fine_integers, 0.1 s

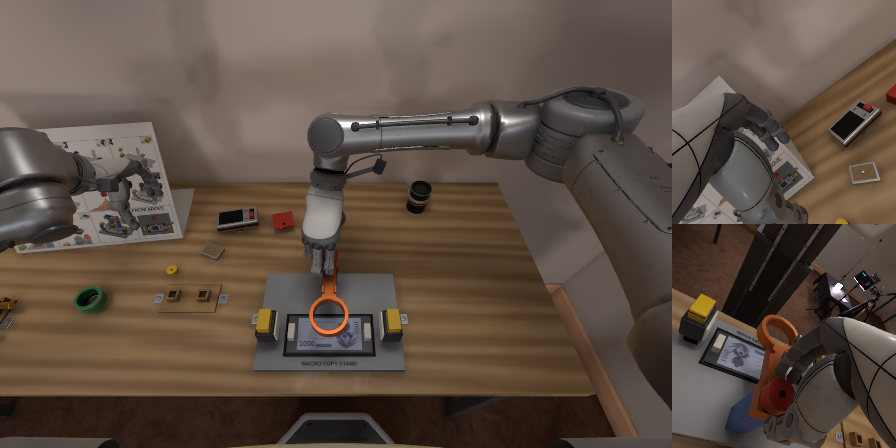R 461 15 157, 1 0 -100, -97 23 -1, 46, tips 13 19 134, 25 82 135, 7 82 135, -11 44 71. L 542 391 213, 0 0 -100, -100 1 0, 73, tips 11 -7 134, 25 -96 136, 7 -95 135, -11 -43 71. Base. Head 0 52. Camera 131 2 678, 62 0 -79, 0 -100 0
46150,1495,15679,-19427,24590,-10,4629,1344,1915,13378,2543,8163,13533,690,8166,13504,-1098,4363,7085,54229,39131,21260,22068,-22304,-23,7251,1140,-680,13404,2541,-9569,13584,702,-9532,13547,-1100,-4329,7142,0,0,0,-2,9005

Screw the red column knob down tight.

46164,1524,15797,-23638,20685,-96,3807,1433,2243,13376,2543,7663,13533,690,7666,13504,-1077,4398,7039,54212,39144,21263,22063,-22304,-5,7285,1182,-650,13406,2539,-9588,13584,699,-9550,13549,-1099,-4329,7152,3,-4,-3,4,9005
